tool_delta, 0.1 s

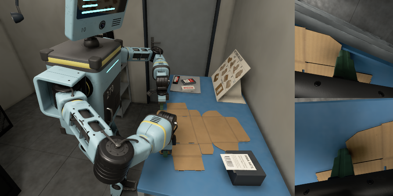R 62 660 530, -1 100 -2, 4 2 100, 0. L 72 660 911, 0 100 2, 5 -2 100, 0. Base. Camera 672, -2 53 85, 100 4 0

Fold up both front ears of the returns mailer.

R498504501499500500500 L498495491502500500501 B500500500
